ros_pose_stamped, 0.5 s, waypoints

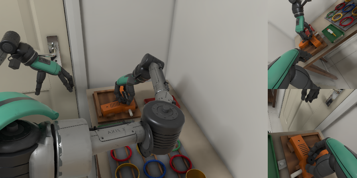R 564 -103 58, -2 -1 -100, 5 100 -1, 21, tips 16 28 124, 24 64 125, 6 65 125, -10 43 56, -22 42 51. L 392 96 128, 0 0 -100, -73 69 0, 96, tips 15 12 123, 21 -106 124, 4 -106 125, -13 -107 122, -28 -104 102. Base. Camera -71 -519 659, 70 41 -58, 53 -85 3
right_pose: {position: {x: 0.5641, y: -0.1029, z: 0.0575}, orientation: {x: -0.026, y: -1.000, z: 0.006, w: 0.009}}
right_gripper: {position: 0.0212}
right_thumb: {thumb_x: 0.0162, thumb_y: 0.0282, thumb_z: 0.1243}
right_index: {index_x: 0.0242, index_y: 0.0638, index_z: 0.1252}
right_middle: {middle_x: 0.0063, middle_y: 0.0649, middle_z: 0.1250}
right_ring: {ring_x: -0.0098, ring_y: 0.0427, ring_z: 0.0558}
right_little: {little_x: -0.0220, little_y: 0.0415, little_z: 0.0513}
left_pose: {position: {x: 0.3919, y: 0.0963, z: 0.1283}, orientation: {x: 0.395, y: -0.919, z: 0.000, w: 0.001}}
left_gripper: {position: 0.0960}
left_thumb: {thumb_x: 0.0150, thumb_y: 0.0120, thumb_z: 0.1231}
left_index: {index_x: 0.0211, index_y: -0.1057, index_z: 0.1242}
left_middle: {middle_x: 0.0040, middle_y: -0.1062, middle_z: 0.1253}
left_ring: {ring_x: -0.0126, ring_y: -0.1069, ring_z: 0.1215}
left_little: {little_x: -0.0282, little_y: -0.1044, little_z: 0.1022}
base: {forward: 0.0000, left: 0.0000, turn_left: 0.000}

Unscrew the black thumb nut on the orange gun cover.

right_pose: {position: {x: 0.5614, y: -0.1023, z: 0.0555}, orientation: {x: -0.460, y: -0.888, z: 0.009, w: 0.007}}
right_gripper: {position: 0.0303}
right_thumb: {thumb_x: 0.0161, thumb_y: 0.0239, thumb_z: 0.1243}
right_index: {index_x: 0.0243, index_y: 0.0696, index_z: 0.1249}
right_middle: {middle_x: 0.0064, middle_y: 0.0705, middle_z: 0.1248}
right_ring: {ring_x: -0.0108, ring_y: 0.0424, ring_z: 0.0559}
right_little: {little_x: -0.0213, little_y: 0.0406, little_z: 0.0524}
left_pose: {position: {x: 0.3917, y: 0.0961, z: 0.1282}, orientation: {x: 0.401, y: -0.916, z: -0.001, w: 0.002}}
